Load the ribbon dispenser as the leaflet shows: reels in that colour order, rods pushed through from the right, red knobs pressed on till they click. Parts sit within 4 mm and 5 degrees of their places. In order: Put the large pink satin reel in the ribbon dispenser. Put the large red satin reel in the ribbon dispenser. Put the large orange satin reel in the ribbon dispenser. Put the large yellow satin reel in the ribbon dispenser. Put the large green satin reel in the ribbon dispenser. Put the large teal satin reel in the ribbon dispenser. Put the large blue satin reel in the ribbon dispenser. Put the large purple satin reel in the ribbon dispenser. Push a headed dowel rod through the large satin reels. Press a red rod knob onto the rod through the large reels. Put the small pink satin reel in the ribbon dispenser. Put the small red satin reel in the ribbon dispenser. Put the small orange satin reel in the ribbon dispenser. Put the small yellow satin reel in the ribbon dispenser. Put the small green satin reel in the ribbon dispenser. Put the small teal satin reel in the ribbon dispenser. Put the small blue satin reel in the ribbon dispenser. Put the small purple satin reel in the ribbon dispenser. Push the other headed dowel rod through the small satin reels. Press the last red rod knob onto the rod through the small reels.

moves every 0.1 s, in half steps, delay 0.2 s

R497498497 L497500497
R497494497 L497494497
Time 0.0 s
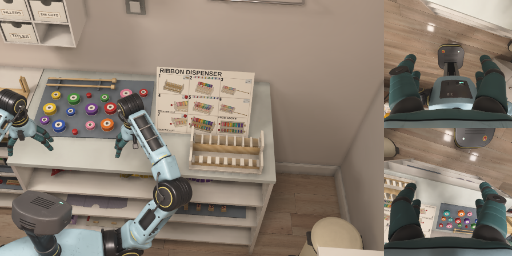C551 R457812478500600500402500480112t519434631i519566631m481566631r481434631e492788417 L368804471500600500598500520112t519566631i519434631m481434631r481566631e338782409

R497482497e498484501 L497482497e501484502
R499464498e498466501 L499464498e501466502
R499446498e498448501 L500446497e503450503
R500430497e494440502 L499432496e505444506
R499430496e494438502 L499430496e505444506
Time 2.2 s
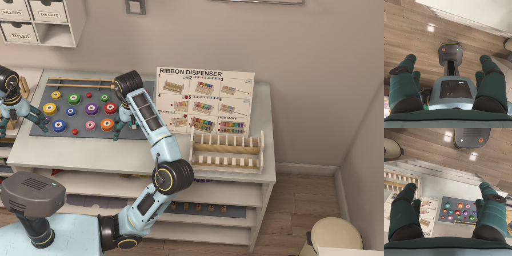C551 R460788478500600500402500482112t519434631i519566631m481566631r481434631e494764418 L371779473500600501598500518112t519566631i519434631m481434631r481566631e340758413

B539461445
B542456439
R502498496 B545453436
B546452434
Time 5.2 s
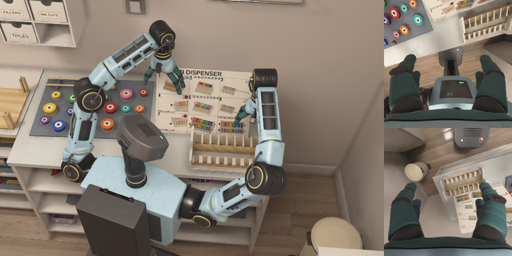C551 R560788486500600500406500534112t519434631i519566631m481566631r481434631e558764416 L480779527500600500594500466112t519566631i519434631m481434631r481566631e423758489

L455558568509494498500e433520557
L446574585513492497500e424528565
L442582596515492496500e424532562
L440586601517490496500e428534554
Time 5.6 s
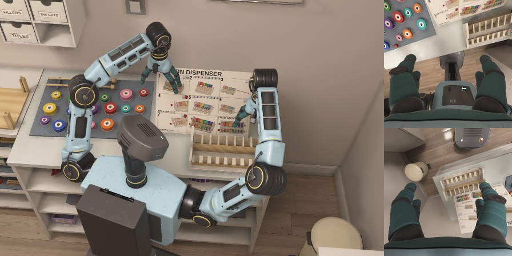C551 R560788486500600500406500534112t519434631i519566631m481566631r481434631e558763416 L476786534500600503595501469112t519566631i519434631m481434631r481566631e417759494

L438588602517490496500e433540554
L437590603516490497500
L435590604516490497500e442548550
L437590606516490497500e447552549
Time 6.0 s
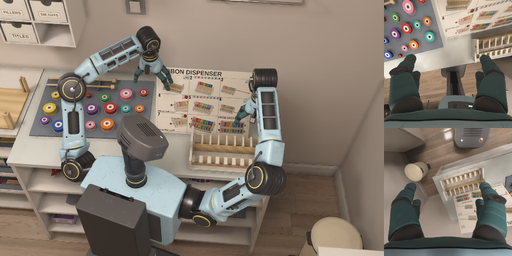C551 R560788486500600500406500534112t519434631i519566631m481566631r481434631e558764416 L467799550502599512596501474112t519566631i519434631m481434631r481566631e405764503

L438590605516490497500e452550542
L438590605517490496500e456554541
L437590603517492496500e459556538
L437590603517490496500e465556536
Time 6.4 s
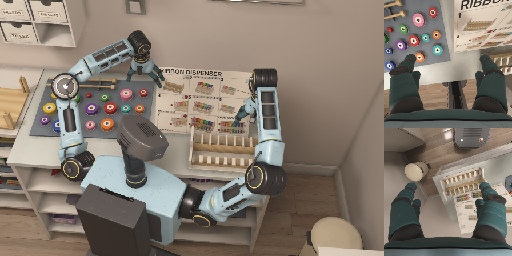C551 R560788486500600500406500534112t519434631i519566631m481566631r481434631e558764416 L458814567503598519598501479112t519566631i519434631m481434631r481566631e396772511

L437590603516490497500e469560535
L437590606516490497500e475564536
L437590606517490496500
L437590606517490496500
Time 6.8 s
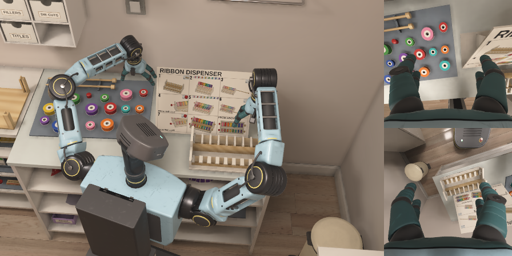C551 R560788486500600500406500534112t519434631i519566631m481566631r481434631e558764416 L448828584503596527599501484112t519566631i519434631m481434631r481566631e391780516

L437590603517490496500
L440586601517490499500e500564528
L442582594516490497500
L452566578514492499500
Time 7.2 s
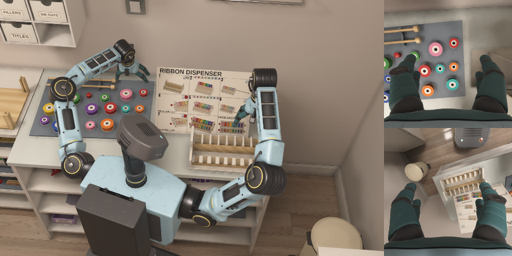C551 R560788486500600500406500534112t519434631i519566631m481566631r481434631e558763416 L439842600504594535599500489112t519566631i519434631m481434631r481566631e388789521

L464550557512494498500
L478528533
hold
hold
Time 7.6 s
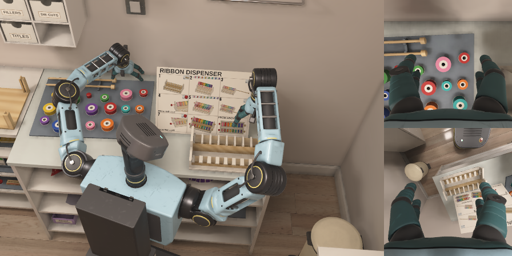C551 R560788487500600500406500534112t519434631i519566631m481566631r481434631e558764416 L432851612503592540600500493112t519566631i519434631m481434631r481566631e389798525

hold
L499500498
hold
hold
hold
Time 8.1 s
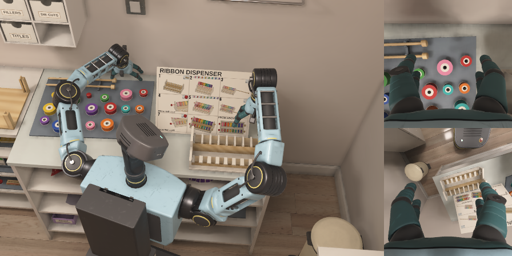C551 R560788486500600500406500534112t519434631i519566631m481566631r481434631e558764416 L431853614503591542600500494112t519566631i519434631m481434631r481566631e389799526

hold
L500496497
hold
hold
L499498496
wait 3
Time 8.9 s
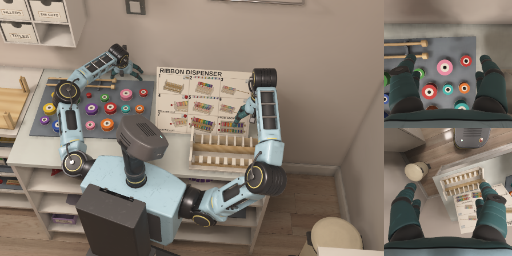C551 R560788486500600500406500534112t519434631i519566631m481566631r481434631e558764416 L431853614503591542600500494112t519566631i519434631m481434631r481566631e389799526

R500498497
R505496493504500502500
R514492489509502505500
R525488483518504509500e515514467
R538484474526506513500e519524451
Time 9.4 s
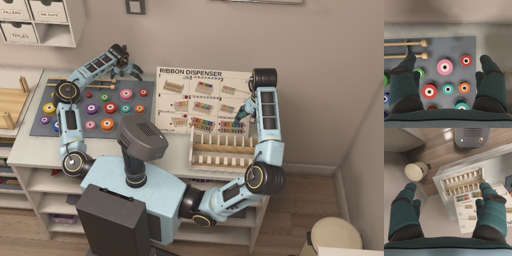C551 R560788486500600500406500534112t519434631i519566631m481566631r481434631e558764416 L431853614503591542600500494112t519566631i519434631m481434631r481566631e389799525

R547480466537506517500e525534436
R556480462545506520500e532550425
R562480459553504527500e539568422
R565484463558502530500e545584422
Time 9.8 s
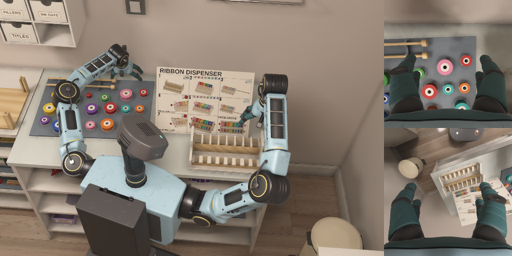C551 R564786484495599510407492535112t519434631i519566631m481566631r481434631e561767409 L431853614503591542600500494112t519566631i519434631m481434631r481566631e389799526

R564488468565498532500e550602428
R557490482570492536500e554616443
R546490496573486536500e558628463
R528488518576478536500e562636491
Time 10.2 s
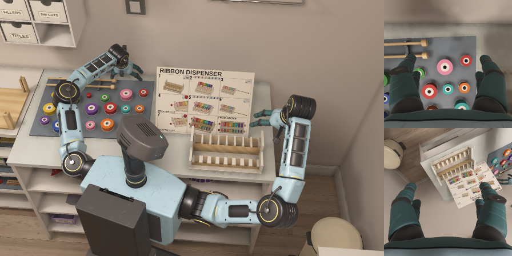C551 R574783478479588542411465530112t519434631i519566631m481566631r481434631e568779396 L431853614503591542600500494112t519566631i519434631m481434631r481566631e389799526

R506480542577472535500e563636521
R479474566577462531500e563628555
R449472593573452523500
R419488625564442512500e554590626 Le503500500
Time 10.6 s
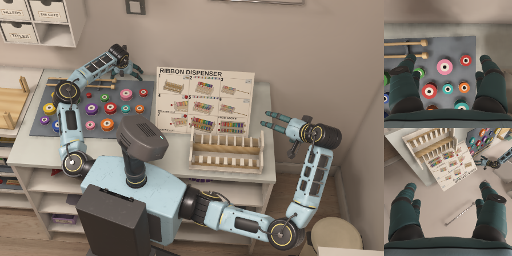C551 R580781480459559570419441502112t519434631i519566631m481566631r481434631e577800392 L431853614503591542600500494112t519566631i519434631m481434631r481566631e389799526

R393520654553436498500e542564649 L497500500e503498500
R370556670542434481500e527534656 Le503500500
R352590670530434468500e510508652 Le503500500
R342614655524438457500e497492645
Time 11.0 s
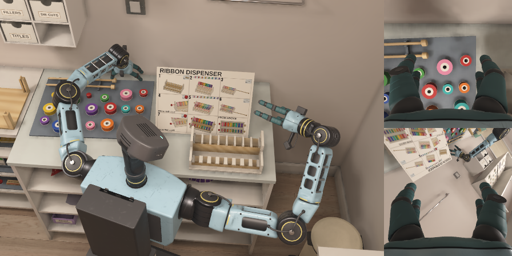C551 R573778494437530572430439464112t519434631i519566631m481566631r481434631e586816409 L431853614503591542600500494112t519566631i519434631m481434631r481566631e389799526

R337628633521440450500e485476634
R340634607518442446500e478468621
R352636584517444445500e471458606
R368632563517448445500e466456595
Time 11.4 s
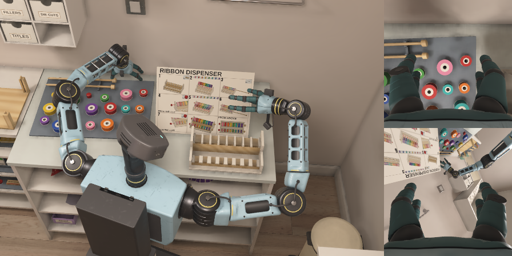C551 R547793523419533548442461428112t519434631i519566631m481566631r481434631e587817432 L431853614503591542600500494112t519566631i519434631m481434631r481566631e389798525

R390626546515452446500e463454582
R413614532515456449500e462452570
R437602521513462453500e464454557
R456586513510468458500e467458545
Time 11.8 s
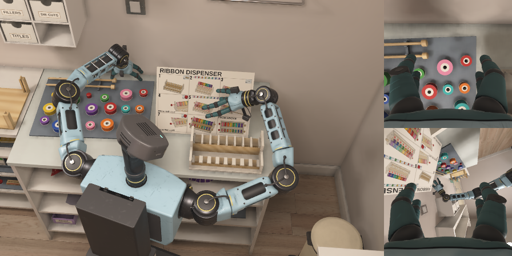C551 R525814534420553527459483411112t519434631i519566631m481566631r481434631e582810448 L431853614503591542600500494112t519566631i519434631m481434631r481566631e389798525

R471568508508474465500e471466537 L500498497
R483550504505480475500e477474526
R490532500503488482500
R496518498502494490500
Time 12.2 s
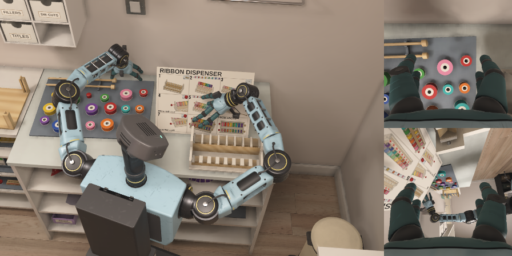C551 R517829537430569516474497403112t519434631i519566631m481566631r481434631e577803456 L431853614503591542600500494112t519566631i519434631m481434631r481566631e389799525

hold
hold
hold
hold
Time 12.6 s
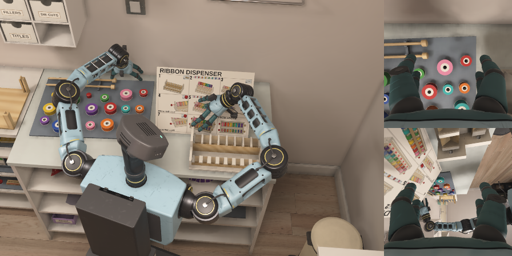C551 R516833538434574514480500402112t519434631i519566631m481566631r481434631e575801457 L431853614503591542600500494112t519566631i519434631m481434631r481566631e389798525

hold
hold
R500498497
R499498496
hold
hold
R500498497
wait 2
Rt500512500i500488500m500488500r500512500 L500512497t500488500i500512500m500512500r500488500
L500526497
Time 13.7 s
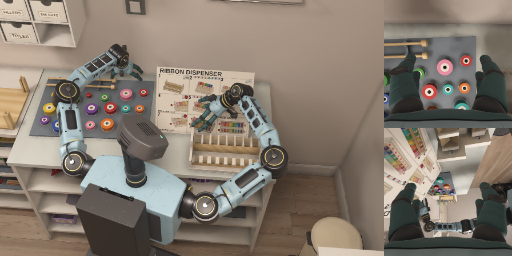C551 R516833537434574514480500402112t519434631i519566631m481566631r481434631e576801457 L431853614503591542600500494112t519566631i519434631m481434631r481566631e389798525

R499500498t500511500i500489500m500489500r500511500 L500546497t500489500i500511500m500511500r500489500
R500504503t500510499i500490499m500490499r500510499 L500556497t500489499i500510499m500510499r500490499
R500516516t500511500i500489500m500489500r500511500 L500552497t500489500i500511500m500511500r500489500
R501530530t500510500i500489500m500489500r500511500 L499542498t500498500i500504500m500504500r500496500
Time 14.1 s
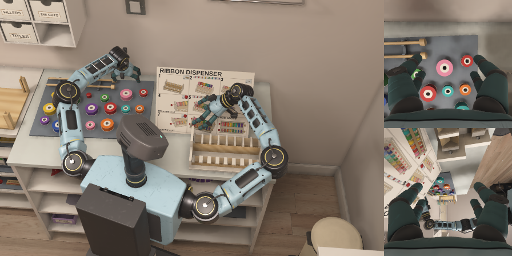C551 R516833537434574514480500402093t519446631i519555632m481555632r481445632e576801457 L431856614503591542600500494093t519554631i519445631m481445631r481555631e389800526

R504548546t500504500i500494500m500494500r500506500 L499524498t500488500i500520500m500520500r500480500
R506558557t500514499i500479498m500479498r500521498 Lt500496500i500505500m500505500r500495500
R503556554t500504500i500495500m500495500r500505500 L499504496t500485499i500521498m500521498r500479498
R503546544t500513499i500481498m500481498r500519498 Lt500503499i500496499m500496499r500504499
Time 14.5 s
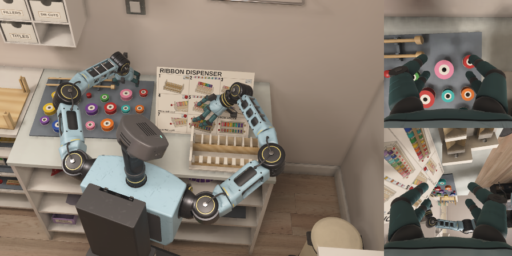C551 R516838543434574513480500402070t519457631i519543631m481543631r481457631e574803461 L431864614503591542600500494067t519542631i519459632m481459632r481541632e389802527

R500528526t500494500i500507500m500507500r500493500 Lt500504500
R500514513t500494500i500508500m500508500r500492500 L500498497i500490500m500490500r500510500
hold
hold
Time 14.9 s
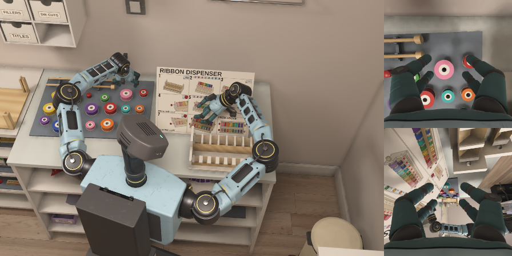C551 R516845550434574513480499402053t519464631i519533631m481533631r481467631e570807467 L431864614503591542600500494064t519542631i519461631m481461631r481539631e388803526

hold
R500500497
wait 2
L496512498
L492526499
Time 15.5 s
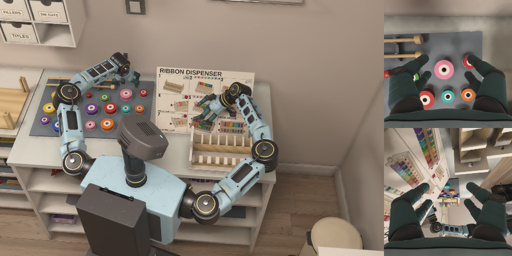C551 R516846550434574514480500402066t519459631i519541631m481541631r481459631e570807467 L431864614503591542600500494069t519543631i519457631m481457631r481543631e389803527

L484546500
L483556501
L484562500
L490556498
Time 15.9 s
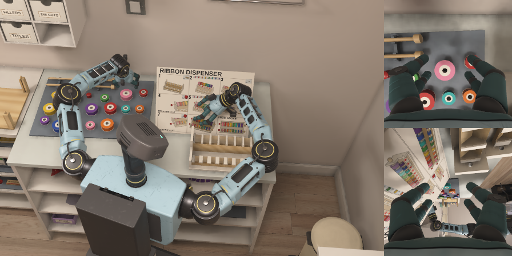C551 R516846550434574514480500402066t519459631i519541631m481541631r481459631e570807467 L430868614503591542600500494069t519543631i519457631m481457631r481543631e388804527

L495548497e504530507
L497536497e501528504
L500524497e503522503
Le504518505
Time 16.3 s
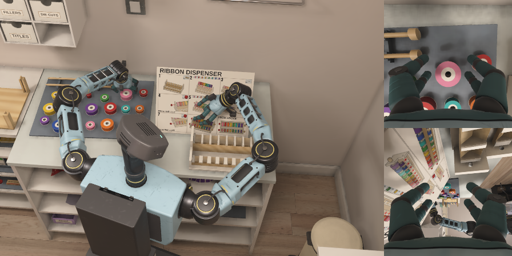C551 R516846550434574514480500402066t519459631i519541631m481541631r481459631e570807467 L428877615503591542600500494069t519543631i519457631m481457631r481543631e388808528

hold
hold
hold
hold
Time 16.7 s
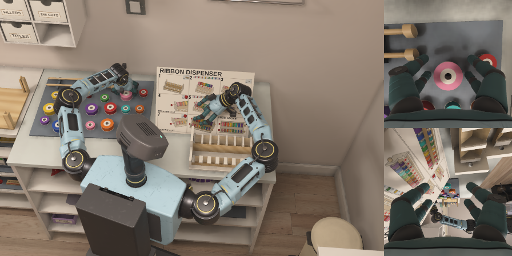C551 R516846550434574514480500402066t519459631i519541631m481541631r481459631e570807467 L428880615503591542600500494069t519543631i519457631m481457631r481543631e388811528

Lm500508500r500492500
Lm500509500r500491500
Lm500509500r500491500
Lm500507500r500493500
Lm500507500r500493500
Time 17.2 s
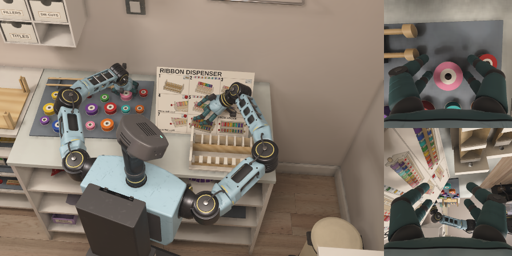C551 R516846550434574514480500402066t519459631i519541631m481541631r481459631e570807467 L428880615503591542600500494069t519543631i519457631m481460631r481540631e387811528

Lm500508500r500492500
hold
hold
Lm500507499
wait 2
R485500497 L500486497
R466500499 L501472494
R433502500 L503452485501502494500
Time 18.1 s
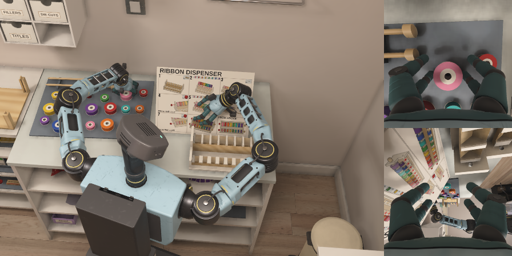C551 R516846550434574514480500402066t519459631i519541631m481541631r481459631e570807467 L428880615503591542600500494069t519543631i519457631m481465631r481535632e387811528

R405504500 L508436468498502488500
R379506500e459488538 L516428443497504477500
R364508500 L524430419495506465500
R356508501 L532434397493508457500
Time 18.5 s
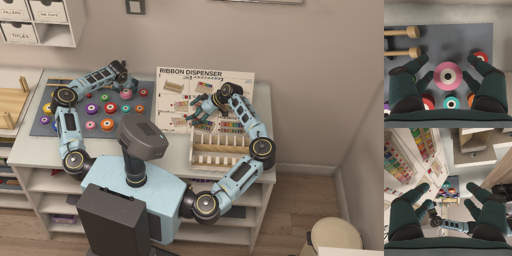C551 R506847551434574513480500402066t519459631i519541631m481541631r481459631e568807469 L429873612506591542600496493069t519543631i519457631m481465631r481535632e385809527

R354508501 L537436384494508451500
R358508503 L539438377491508448500
R368508502 L541440376490510446500
R392506500 L541440376490510446500
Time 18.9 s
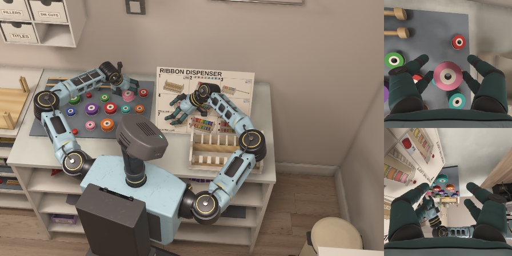C551 R484848551435575513480500402066t519459631i519541631m481541631r481459631e560804476 L434863597527588539596474490069t519543631i519457631m481465631r481535632e371806519

R419504499 L541442376490510446500
R453502499 L543442375491510448500
R477500498 L545442378491510448500
L550450390493508454500
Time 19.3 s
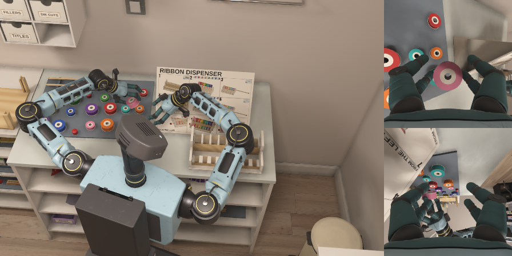C551 R467849552435575513480500402066t519459631i519541631m481541631r481459631e550804482 L441854578553578534585448487069t519543631i519457631m481465631r481535632e357811508

L555458406494508461500
L563472428496506473500
L568482450496504483500
L560492469e520482525
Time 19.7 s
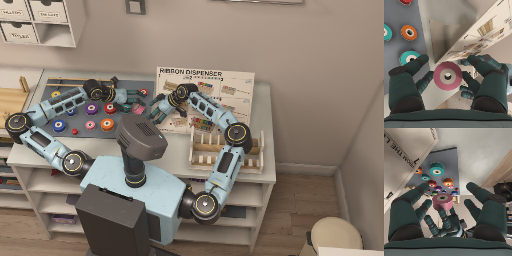C551 R465849552435574514480500402066t519459631i519541631m481541631r481459631e548804483 L449846562571564530570430486069t519543631i519457631m481465631r481535632e350815499

L548496479
L528498487
hold
L506498495
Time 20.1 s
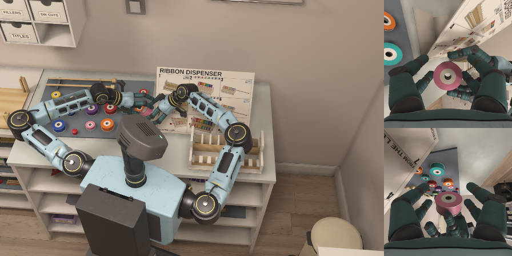C551 R465849552434574514480500402066t519459631i519541631m481541631r481459631e548804483 L458845557574561528566426486069t519543631i519457631m481465631r481535632e351814502

hold
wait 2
L502498499
hold
Rm500492500r500508500
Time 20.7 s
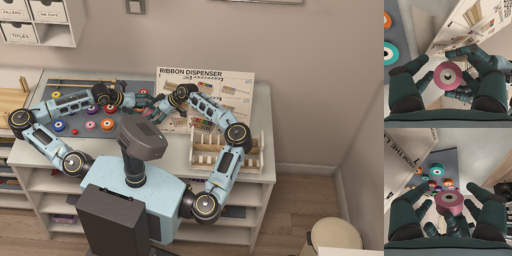C551 R465849552434574514480500402066t519459631i519541631m481541631r481459631e548804483 L459845557575561528565426486069t519543631i519457631m481465631r481535632e352813502

Rm500489500r500511500
hold
Rm500489500
Rm500485499r500509500
Rr500513499
Rr500515498
Rr500516497
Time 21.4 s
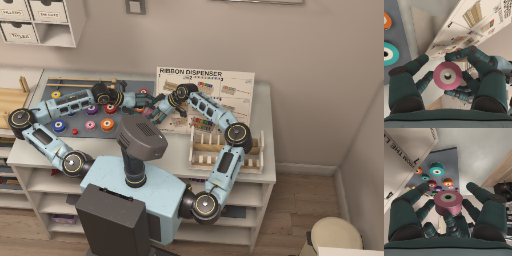C551 R465849552434574514480500402066t519459631i519541631m481535632r481465632e548804483 L459845557575560528565426486069t519543631i519457631m481465631r481535632e352813502

Rr500516497
hold
hold
Lm500504500r500496500
Lm500501500r500501500
Lt500501500i500499500m500498500r500502500
Lt500499500i500501500
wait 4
L496494498
L489486499
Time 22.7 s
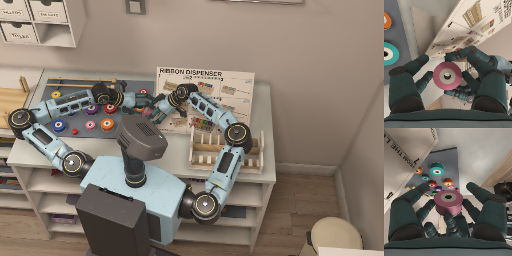C551 R465849552434574514480500402066t519459631i519541631m481536632r481467632e548804483 L459845557575561528565426486068t519542631i519458631m481462631r481536632e352813502

R505498496500500497500 L474476503498500501500
R513498494501498494500 L456466510498500504500
R532496489500498487500 L441472520496500511500
R559494480497496477500 L433488529492500519500m500495500r500506500
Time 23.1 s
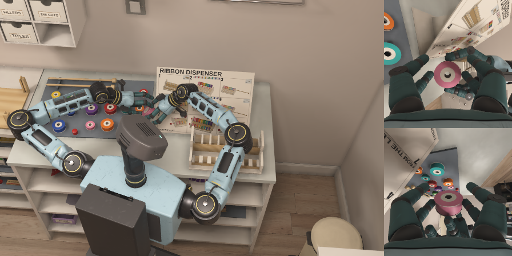C551 R466849552435575514480500402066t519459631i519541631m481536632r481467632e548804483 L457843557574561528566426487068t519542631i519458631m481462631r481536632e351813501

R587492473495494465500 L430510541488498530500
R607492467493492457500e517452473 L428530548485498538500
R622490463494490451500e516446469 L428544554483498545500r500502499
R628490460492490449500 L427552557481498549500
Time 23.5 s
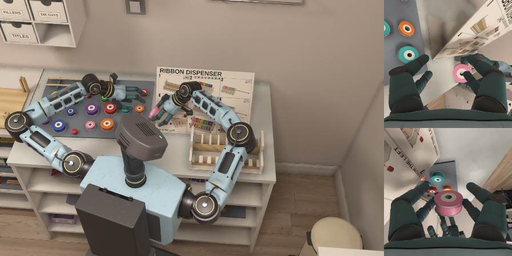C551 R475849549444582511482501402066t519459631i519541631m481536632r481467632e550800481 L446842562568569525573432490068t519542631i519458631m481459631r481541632e350814500

R631488461491490448500 L426556558480498552500
R631490461491490445500 L427556559480496552500e549466550
R629492462491490445500 L427558559482496551500
R623496461491490448500 L429556558482496551500
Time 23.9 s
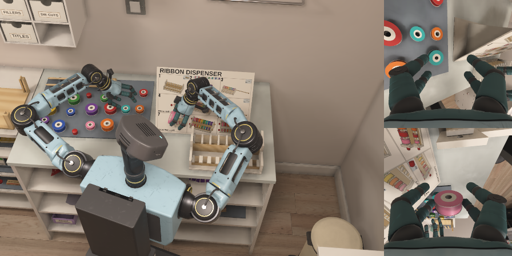C551 R495848544467594506487502401066t519459631i519541631m481536632r481467632e553792476 L434850571548586517587452496067t519542631i519458631m481458631r481542631e355811505

R607506467492492455500 L427558557482496551500
R582520474495494465500 L429558558483498552500
R554536481497496477500 L433558554485498548500
R530548489 L444558545487498541500
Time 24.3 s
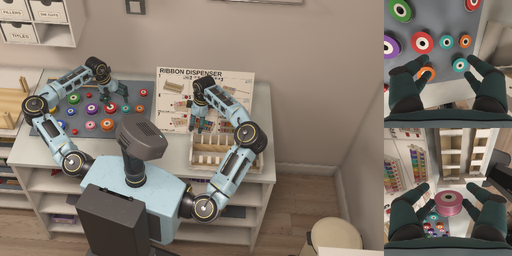C551 R513848538492600502492501400066t519459631i519541631m481536632r481467632e555787471 L422859580524597508597476502067t519542631i519458631m481458631r481542631e363806513

R515550493 L458552534490498532500
R506542495 L472542520
R502528496 L486528509497500513500
R500516497 L494516502
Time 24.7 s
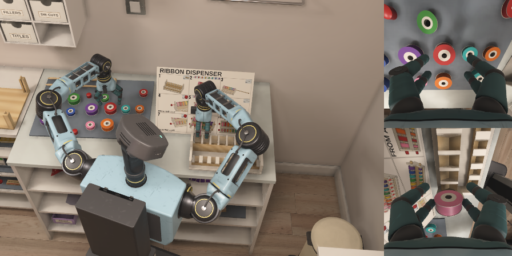C551 R519855537499600500494500400066t519459631i519541631m481536632r481467632e557788471 L413868588504600500600496504067t519542631i519458631m481458631r481542631e372806520

hold
hold
hold
hold
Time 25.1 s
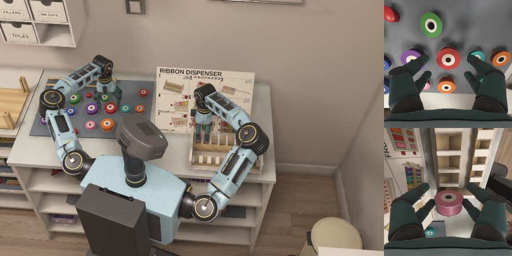C551 R519858537500600500494500400066t519459631i519541631m481536632r481467632e557789471 L412871589500600499600500503067t519542631i519458631m481458631r481542631e375807522

R502508496 L502512496t500495500i500505500m500504500r500495500
R503518495 L502526496
R503534495 L502542496502498499500m500504500
R502542496 L500548497t500498500i500504500m500503500r500496500
R502540496 L500546497t500494499i500510499m500509499r500490499
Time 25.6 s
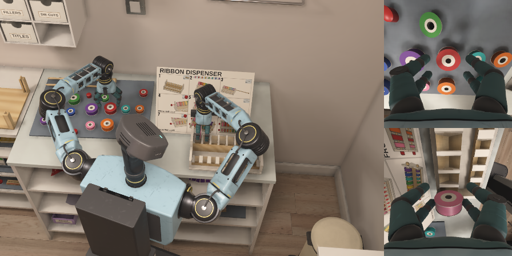C551 R519859537500600500494500400066t519459631i519541631m481536632r481467632e557790471 L412873588500600500600500503061t519538631i519461631m481460631r481539631e375808522

R502532496 L500538497t500500499i500501500m500501500r500500501e508510506
L502524496501500502500t500501500i500498500r500502500e508502504
Re494500505
hold
